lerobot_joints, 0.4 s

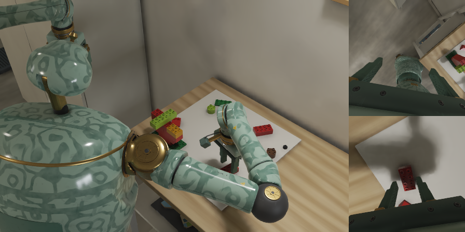R joints 133 106 -113 137 -134 118 -144, 340 -421 813, 0 0 -100, 69 73 0, 43. L joints 149 34 -100 105 164 -116 108, 467 134 1037, 0 0 -100, 0 -100 0, 110. Torso joints 155. Base. Camera -535 -511 1822, 71 21 -67, 25 -97 -4
{"right_j1.pos": 133.0, "right_j2.pos": 106.1, "right_j3.pos": -112.8, "right_j4.pos": 137.1, "right_j5.pos": -133.5, "right_j6.pos": 117.7, "right_j7.pos": -144.1, "right_grip.pos": 39, "left_j1.pos": 148.8, "left_j2.pos": 34.1, "left_j3.pos": -100.2, "left_j4.pos": 105.0, "left_j5.pos": 164.2, "left_j6.pos": -115.9, "left_j7.pos": 107.9, "left_grip.pos": 100, "t1.pos": 155.4, "forward.pos": 0.0, "left.pos": 0.0, "turn_left.pos": 0.0}

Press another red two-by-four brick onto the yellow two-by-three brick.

{"right_j1.pos": 131.5, "right_j2.pos": 105.8, "right_j3.pos": -116.0, "right_j4.pos": 136.5, "right_j5.pos": -133.8, "right_j6.pos": 112.4, "right_j7.pos": -141.9, "right_grip.pos": 39, "left_j1.pos": 148.8, "left_j2.pos": 34.2, "left_j3.pos": -100.2, "left_j4.pos": 105.0, "left_j5.pos": 164.2, "left_j6.pos": -115.9, "left_j7.pos": 107.9, "left_grip.pos": 100, "t1.pos": 155.3, "forward.pos": 0.0, "left.pos": -0.1, "turn_left.pos": 0.0}
